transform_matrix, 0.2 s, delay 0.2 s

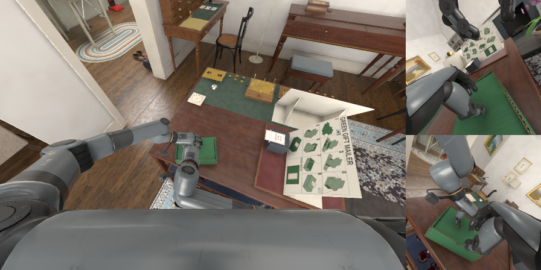R 378 62 1006, 21 -1 -98, 98 -5 21, 31, tips 17 23 124, 26 71 124, 6 71 124, -15 71 121. L 489 42 900, 4 -40 -92, -9 91 -40, 34, tips 23 -20 124, 26 -70 125, 6 -71 125, -15 -71 121. Base. Head 0 58. Camera 116 1 1628, 53 0 -85, 0 -100 0
right matrix: 0.054 0.977 0.206 0.378 0.999 -0.053 -0.012 0.062 -0.001 0.206 -0.978 1.006; gripper: 0.031; thumb: 0.017 0.023 0.124; index: 0.026 0.071 0.124; middle: 0.006 0.071 0.124; ring: -0.015 0.071 0.121
left matrix: -0.995 -0.091 0.039 0.489 -0.099 0.913 -0.397 0.042 0.000 -0.399 -0.917 0.900; gripper: 0.034; thumb: 0.023 -0.020 0.124; index: 0.026 -0.070 0.125; middle: 0.006 -0.071 0.125; ring: -0.015 -0.071 0.121
base: 0.000 0.000 0.000
head: 0.000 1.014

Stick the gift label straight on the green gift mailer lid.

right matrix: 0.294 0.916 0.274 0.408 0.954 -0.265 -0.139 0.002 -0.055 0.302 -0.952 1.019; gripper: 0.033; thumb: 0.017 0.022 0.123; index: 0.026 0.072 0.124; middle: 0.006 0.072 0.124; ring: -0.015 0.072 0.121
left matrix: -0.992 -0.116 0.052 0.490 -0.127 0.908 -0.398 0.048 -0.001 -0.402 -0.916 0.941; gripper: 0.022; thumb: 0.017 -0.028 0.123; index: 0.025 -0.065 0.125; middle: 0.006 -0.066 0.125; ring: -0.015 -0.066 0.121
base: 0.000 0.000 -0.001
head: -0.002 1.013
